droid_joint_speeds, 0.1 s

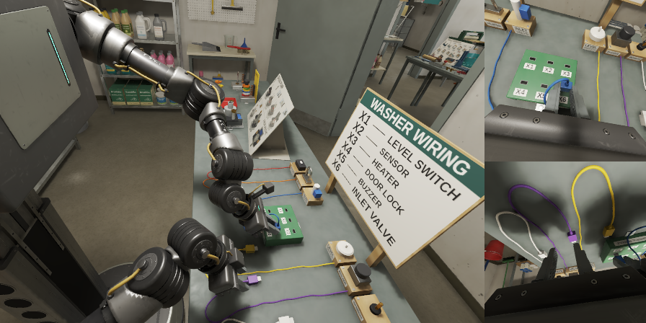R joints 6 17 -29 115 -6 -84 39, 489 -179 68, 53 0 -85, -1 100 0, 32. L joints 63 -2 -100 72 -45 -63 -38, 605 -39 68, 71 0 -71, -1 -100 -1, 19. Torso joints 863. Base. Camera 410 -427 638, 15 77 -62, 99 -13 8

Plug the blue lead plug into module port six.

[0.00, -0.03, 0.04, -0.03, -0.01, 0.01, -0.03, 0.71, -0.01, -0.04, -0.12, -0.12, 0.16, 0.08, -0.05, 1.00, 0.000, 0.000, 0.000, 0.00]
